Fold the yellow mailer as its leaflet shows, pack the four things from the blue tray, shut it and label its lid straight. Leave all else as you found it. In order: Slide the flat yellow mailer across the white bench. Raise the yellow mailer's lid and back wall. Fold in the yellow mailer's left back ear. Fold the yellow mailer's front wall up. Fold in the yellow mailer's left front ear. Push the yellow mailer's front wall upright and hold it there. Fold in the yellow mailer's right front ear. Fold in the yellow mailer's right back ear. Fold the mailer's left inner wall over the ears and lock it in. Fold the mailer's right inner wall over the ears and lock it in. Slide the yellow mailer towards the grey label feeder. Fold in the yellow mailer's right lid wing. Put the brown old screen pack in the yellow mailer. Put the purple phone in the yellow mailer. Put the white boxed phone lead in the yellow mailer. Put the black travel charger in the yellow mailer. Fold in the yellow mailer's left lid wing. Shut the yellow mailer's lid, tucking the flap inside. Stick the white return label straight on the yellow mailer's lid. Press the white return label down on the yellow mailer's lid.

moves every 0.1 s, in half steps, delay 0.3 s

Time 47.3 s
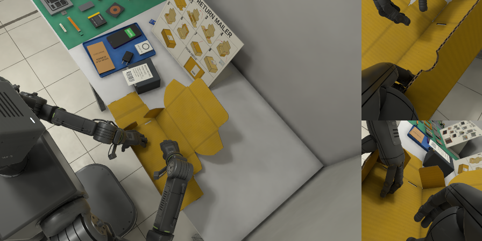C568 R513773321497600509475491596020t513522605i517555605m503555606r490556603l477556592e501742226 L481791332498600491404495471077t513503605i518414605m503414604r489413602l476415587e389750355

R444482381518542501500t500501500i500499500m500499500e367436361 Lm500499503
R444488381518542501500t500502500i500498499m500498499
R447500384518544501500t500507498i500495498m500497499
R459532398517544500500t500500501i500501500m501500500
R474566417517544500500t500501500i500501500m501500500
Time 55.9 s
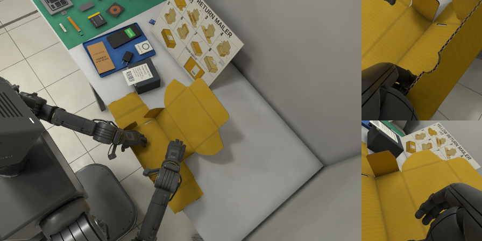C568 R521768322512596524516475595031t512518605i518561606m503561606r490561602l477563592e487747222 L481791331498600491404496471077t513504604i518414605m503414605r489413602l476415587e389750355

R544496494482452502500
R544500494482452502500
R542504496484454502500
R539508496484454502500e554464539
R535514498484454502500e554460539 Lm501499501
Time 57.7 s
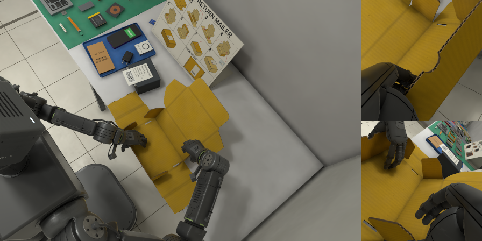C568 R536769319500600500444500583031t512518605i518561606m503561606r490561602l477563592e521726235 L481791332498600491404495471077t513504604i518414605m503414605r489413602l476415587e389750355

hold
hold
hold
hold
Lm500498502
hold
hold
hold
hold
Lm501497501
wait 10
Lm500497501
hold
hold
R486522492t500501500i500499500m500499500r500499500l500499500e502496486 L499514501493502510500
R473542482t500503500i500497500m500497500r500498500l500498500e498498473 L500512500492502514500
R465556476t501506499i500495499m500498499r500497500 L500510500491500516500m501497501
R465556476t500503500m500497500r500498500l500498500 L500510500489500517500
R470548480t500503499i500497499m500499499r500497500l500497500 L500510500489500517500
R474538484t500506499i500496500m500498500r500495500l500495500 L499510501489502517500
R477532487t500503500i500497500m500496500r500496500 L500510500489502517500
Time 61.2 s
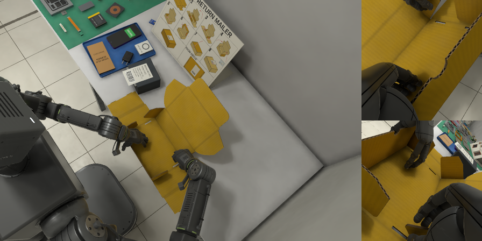C568 R527782314500600500444500583017t513526604i517554605m503555605r490554602l476556592e518728228 L482790332488598484405484472077t513504604i518414605m503414605r489413602l476415587e393750356

Rt500501500m500499500 L496514499
Rt500499501m500499500
Rr500499500 Lm501496501
Rt500505498i500497499m500498499 Lm501496502
Rt500501500i500501500m500500501
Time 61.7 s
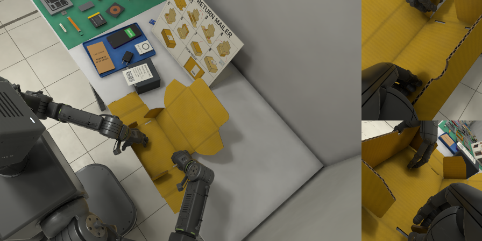C568 R527783313500600500444500583012t513527604i517551605m503553605r490552602l476553592e517729227 L482789332487598484405483472077t513504604i518414605m503414605r489413602l476415587e394750357

Rt500504499i500499500m500499500r500497500l501497500
Rt500498501i500500501r500498500
Rt500499500i500501500r500498500
R499500501t500504499i500499499m500498499
Rt500500501i500499500m500499500
Rt500502499i500498500 Lm502495501
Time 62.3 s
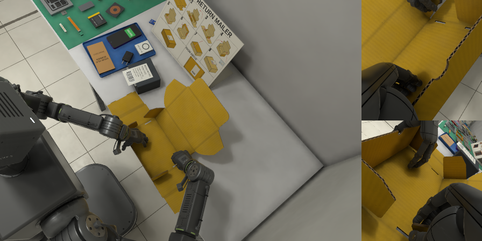C568 R527783313500600500444500583009t513530604i517550605m503552605r490549602l477551592e517729227 L482789332487598484405483472077t513504604i518414605m503414606r489413602l476415587e394750357

Rt500506498i500496499m500499500
Rt501510496i500494498m500497499
Lt500500499
Rt501506498r500496500l500497500
Ri500496499
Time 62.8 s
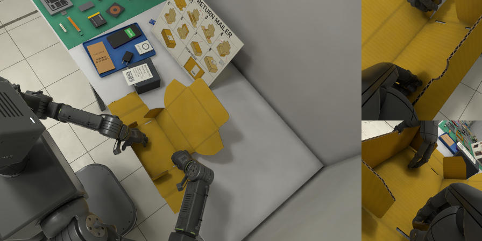C568 R526783313500600500444500583003t513534603i517547604m503550605r490549602l477550592e517729227 L482789332487598484405483472077t513504604i518414605m504414606r489413602l476415587e394750357

Lm501495500
R500500500501500499500i500496499r500498499l500498500
R494504497510500487500r500498499
R490510493521500475500
R484512491529500467500t500507498
R484514491533500462500 Lt501500500
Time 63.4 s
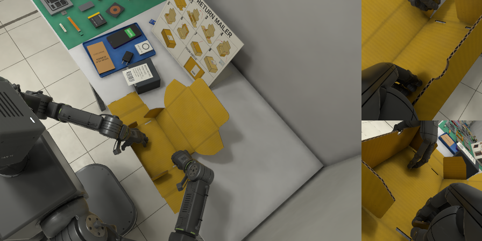C568 R526783314500600500444500583000t513535603i518547604m503548604r489547603l477547592e517729227 L482789332487598484406482472077t513504603i518414605m504414605r489413602l476415587e394750357

R483516492534502461500
R484518493533502459500i499495499m500499500
R484518493533502459500l501498499
R483518495533502459500 Lt499500501m501496502
R480522501527502465500i500495498m500498500
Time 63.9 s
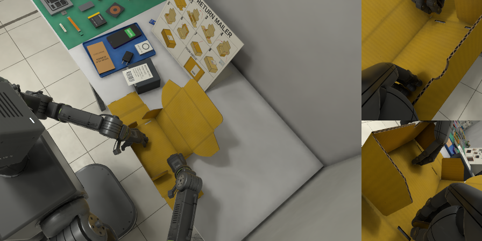C568 R525785313521596517444497583000t513535603i518546604m503548604r489547602l477547592e513729217 L482789332486598484406482472078t514504603i518414605m504413605r489413602l476415587e394750357

R478526509522502471500t500508498l501499500
R478524520515500478500t500508497 Lt499499500
R480520530511500486500i500494498 L497516497496500507500m500497501
R484514529508494488500l500499500 L494516492496494507500
R488512522505488491500m500499499 L490516485496488507500t499500500
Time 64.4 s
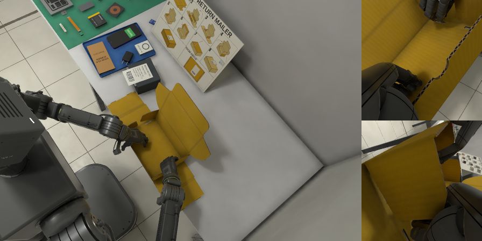C568 R522789313544583535444495583000t513535603i517546605m503547605r489546602l477547592e504732210 L482789332487598484405482472079t514505604i518414605m503413605r489413602l476415587e394750357

R490512513505482491500 L487516479496484507500t499502501
R493514507505482491500 L485514475496482507500t500503501m501499502
R492516500505492494500 L487514479t500503500m502502502
R491520495504502496500 Lm502505503
R493518493504506496500 Lm502507503
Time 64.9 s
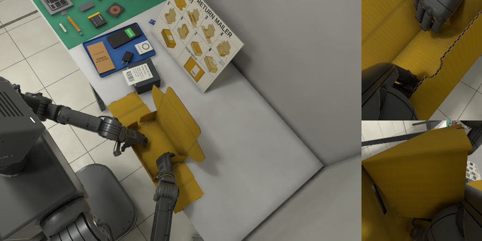C568 R519791318549577542440495580000t514534603i518548606m503546604r489545602l477546592e502735213 L481789331488598483407483467080t513505604i518414605m502410605r489413602l476415587e393751354

Lm502508503
Lm502509502
Lm501510502
Lm501510502
hold
